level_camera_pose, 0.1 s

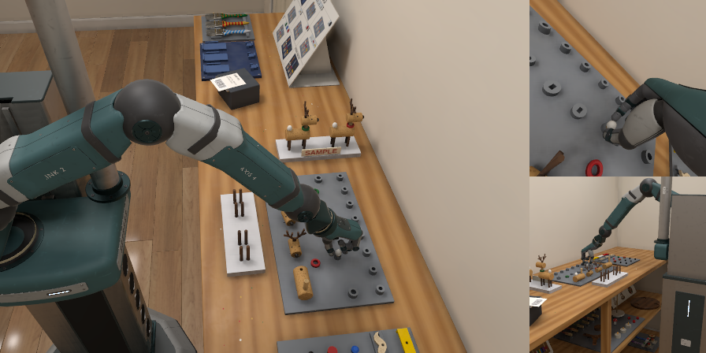R 195 850 605, 0 100 0, 99 0 16, 7, tips 15 31 124, 16 63 125, 7 43 74. Base. Camera 1707, 1 71 71, 100 -2 0
R549713401500600500599500516007t500500500i500500500m500500500 B500500500

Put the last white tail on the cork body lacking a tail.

R549713401500600500599500516003t500503500i500496500
